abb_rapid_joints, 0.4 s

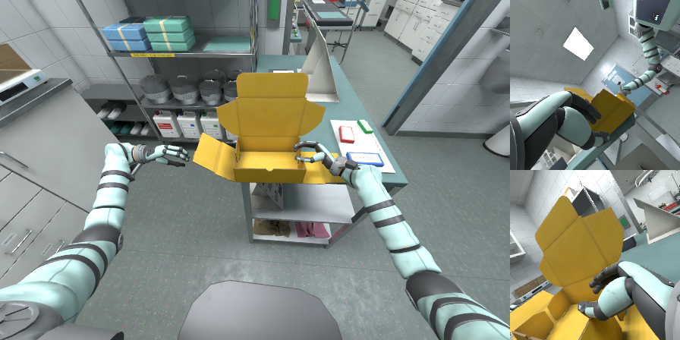R joints 30 27 -14 90 113 -45 25, 554 -80 937, -7 99 -14, 99 9 13, 27, tips 16 20 104, 18 61 105, 5 57 105. L joints 33 33 18 63 156 -125 -38, 503 301 912, 12 -78 -62, -10 61 -79, 24, tips 13 -21 105, 17 -58 106, 4 -58 105. Torso joints 226. Base. Camera 148 10 1344, 62 8 -78, 11 -99 -2
T_ROB_R: MoveAbsJ [29.8,27.2,-14.0,90.0,113.0,-44.8,24.7], vmax, fine, tool0;
T_ROB_R: g_MoveTo 27.1;
T_ROB_R: Set_thumb [15.9,19.5,104.1];
T_ROB_R: Set_index [17.7,60.9,105.2];
T_ROB_R: Set_middle [5.3,57.4,104.8];
T_ROB_L: MoveAbsJ [33.4,33.4,18.1,63.3,156.2,-124.6,-38.1], vmax, fine, tool0;
T_ROB_L: g_MoveTo 24.5;
T_ROB_L: Set_thumb [12.7,-20.9,104.7];
T_ROB_L: Set_index [17.5,-57.7,105.5];
T_ROB_L: Set_middle [3.7,-58.3,105.1];
Set_torso [226.3];
Set_base [0.0,0.0,0.0];

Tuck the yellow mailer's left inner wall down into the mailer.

T_ROB_R: MoveAbsJ [29.9,26.9,-13.9,88.8,113.8,-45.4,24.3], vmax, fine, tool0;
T_ROB_R: g_MoveTo 29.7;
T_ROB_R: Set_thumb [13.3,18.0,104.1];
T_ROB_R: Set_index [17.7,61.0,105.2];
T_ROB_R: Set_middle [3.2,60.3,105.2];
T_ROB_L: MoveAbsJ [35.8,31.8,16.2,61.6,153.9,-124.5,-39.1], vmax, fine, tool0;
T_ROB_L: g_MoveTo 28.1;
T_ROB_L: Set_thumb [12.7,-17.9,104.7];
T_ROB_L: Set_index [17.5,-60.7,105.5];
T_ROB_L: Set_middle [3.7,-60.3,105.1];
Set_base [0.1,0.0,0.0];
